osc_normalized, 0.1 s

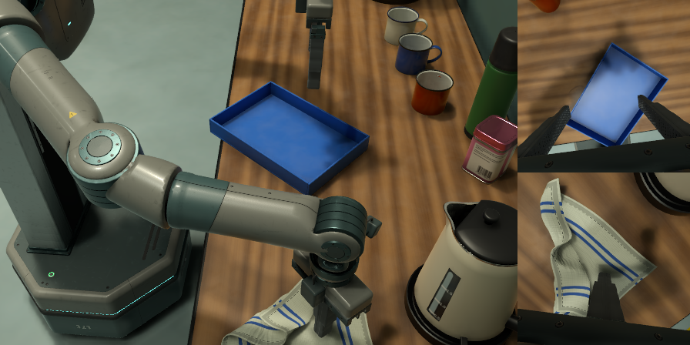R 699 -621 814, 0 0 -100, 64 -77 0, 0. L 666 -113 995, 0 0 -100, 0 -100 0, 128. Camera 633 -1077 1624, -6 71 -70, 100 8 0

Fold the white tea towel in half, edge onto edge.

[-0.012, 0.008, 0.006, 0.043, 0.036, 0.000, 0.89, 0.000, 0.000, 0.000, 0.000, 0.000, 0.000, -1.00]
